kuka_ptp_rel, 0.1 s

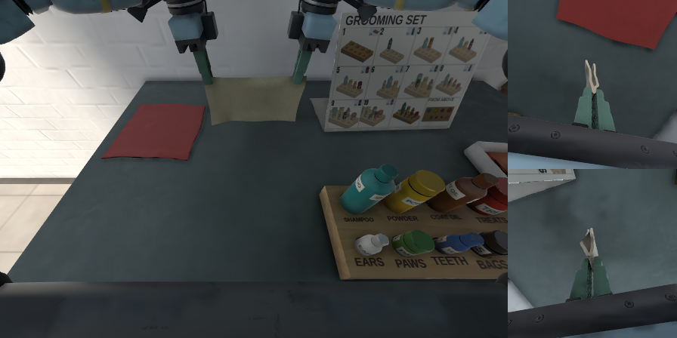R joints 145 14 -101 57 -65 93 -48, 639 -105 181, 0 10 -100, -100 0 0, 5. L joints 144 15 -99 58 -68 94 -47, 637 110 181, 0 -9 -100, 100 1 0, 5. Torso joints 295. Base. Head 0 54. Camera 221 0 386, 58 0 -81, 0 -100 0

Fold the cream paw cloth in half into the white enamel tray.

R: PTP_REL {A1 1.04, A2 1.40, A3 0.37, A4 3.29, A5 0.39, A6 0.07, A7 1.94}
R: GRIP(4.1)
L: PTP_REL {A1 1.21, A2 1.25, A3 -0.15, A4 2.91, A5 1.00, A6 -0.24, A7 1.66}
L: GRIP(4.3)
